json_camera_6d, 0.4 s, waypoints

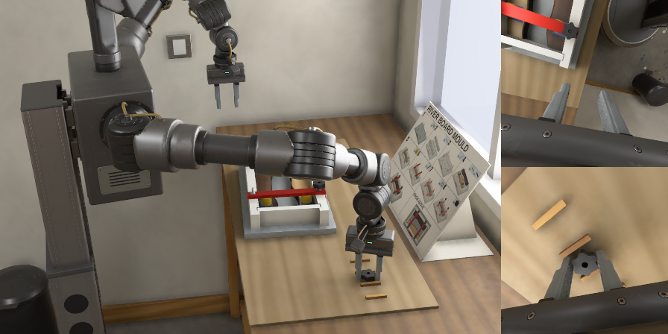R 288 261 1669, 4 89 45, -96 -10 27, 35. L -70 -193 2078, 4 89 46, -99 9 -9, 42. Base. Camera 1904, -4 -89 -45
{"right": {"position": [0.288, 0.261, 1.669], "rotation": [-0.281, 0.442, -0.852, -0.959, -0.096, 0.267], "gripper": 0.035}, "left": {"position": [-0.070, -0.193, 2.078], "rotation": [0.125, 0.448, -0.885, -0.991, 0.091, -0.094], "gripper": 0.042}, "base": [0.000, 0.000, 0.000]}

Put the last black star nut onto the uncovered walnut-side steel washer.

{"right": {"position": [0.288, 0.261, 1.669], "rotation": [-0.281, 0.442, -0.852, -0.959, -0.096, 0.267], "gripper": 0.000}, "left": {"position": [-0.069, -0.193, 2.078], "rotation": [0.125, 0.448, -0.885, -0.991, 0.090, -0.094], "gripper": 0.042}, "base": [0.000, 0.000, 0.000]}
